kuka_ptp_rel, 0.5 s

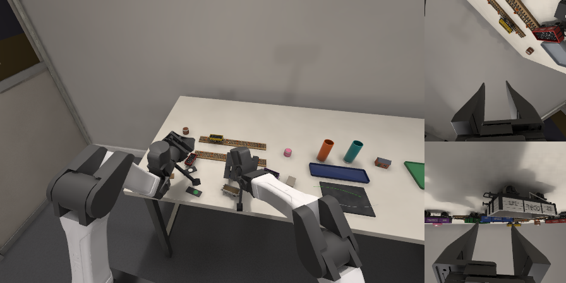R joints 38 61 59 6 111 21, 608 76 41, 81 20 -55, -17 98 9, 69. L joints 1 23 130 -62 96 47, 592 271 173, 100 7 -3, -7 68 -73, 44. Camera 35 23 714, 72 20 -66, 27 -96 0

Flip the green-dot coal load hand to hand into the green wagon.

R: PTP_REL {A1 -0.05, A2 -2.79, A3 -1.64, A4 3.26, A5 0.00, A6 -0.16}
